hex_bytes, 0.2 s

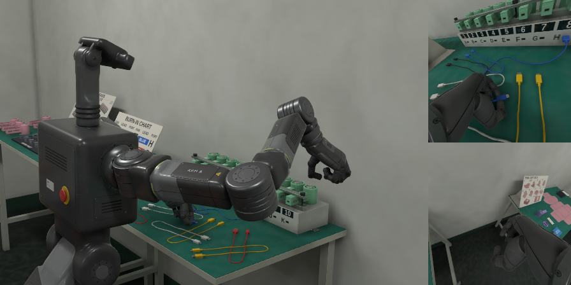R 301 452 1377, -4 96 29, 97 10 -20, 14, tips 17 27 106, 17 67 108, 6 44 75, -10 40 66, -22 39 60. L -72 780 1865, 34 94 -6, -17 0 -99, 2, tips 18 -34 106, 18 -58 108, 7 -45 65, -10 -42 58, -21 -41 53. Base. Camera 776, 0 25 97, 100 -1 0

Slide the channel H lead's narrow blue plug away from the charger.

7FE804801800800800DAD800800800800800800800800800800800800800800800800800800800800800F238008138008007ED800800800800800800800800800800800800800
